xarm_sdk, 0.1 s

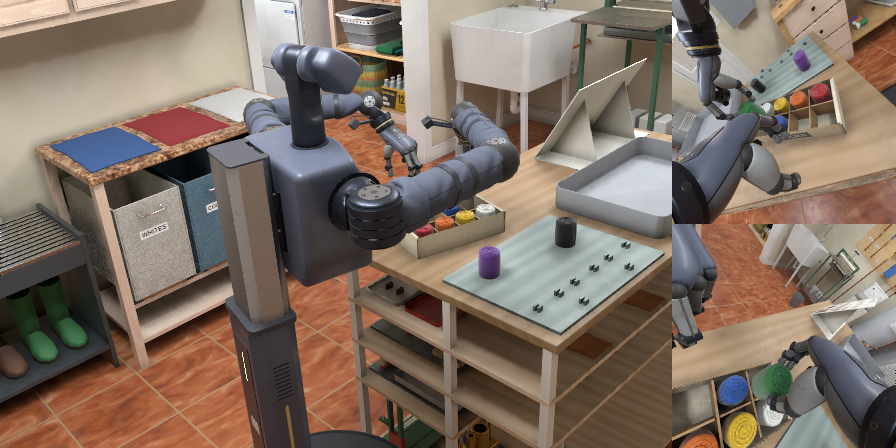R 597 179 167, -1 0 -100, 76 65 -1, 46, tips 16 15 124, 24 76 125, 6 76 125, -10 43 56, -22 42 51. L 465 310 150, 1 0 -100, -39 92 -1, 56, tips 15 -11 124, 24 -82 126, 7 -82 125, -10 -40 66, -22 -39 59. Base. Camera -542 -1297 973, 39 80 -45, 87 -48 -9
right.set_servo_cartesian([597.1, 179.4, 167.0, -179.5, 0.0, 130.8])
right.set_gripper_position(409)
right.move_thumb(16.3, 14.8, 124.4)
right.move_index(23.7, 76.2, 125.4)
right.move_middle(6.1, 75.8, 125.0)
right.move_ring(-10.3, 43.1, 56.1)
right.move_little(-22.0, 42.1, 50.8)
left.set_servo_cartesian([465.1, 310.3, 149.8, -179.6, 0.3, -157.2])
left.set_gripper_position(496)
left.move_thumb(14.8, -11.2, 124.4)
left.move_index(24.2, -82.2, 125.6)
left.move_middle(6.6, -82.1, 125.3)
left.move_ring(-9.7, -40.3, 65.5)
left.move_little(-21.6, -39.4, 58.9)
base.move(0.0, 0.0, 0.0)

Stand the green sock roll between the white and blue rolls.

right.set_servo_cartesian([614.5, 188.6, 157.8, -180.1, 0.1, 130.8])
right.set_gripper_position(281)
right.move_thumb(17.4, 29.9, 122.3)
right.move_index(22.8, 68.8, 124.3)
right.move_middle(6.1, 68.4, 123.1)
right.move_ring(-10.6, 42.6, 56.0)
right.move_little(-21.7, 42.1, 50.7)
left.set_servo_cartesian([463.2, 313.2, 150.4, -179.7, -0.1, -157.9])
left.set_gripper_position(495)
left.move_thumb(14.7, -11.5, 124.4)
left.move_index(24.1, -82.4, 125.6)
left.move_middle(6.6, -82.0, 125.3)
left.move_ring(-9.7, -40.1, 66.2)
left.move_little(-20.7, -39.3, 59.5)
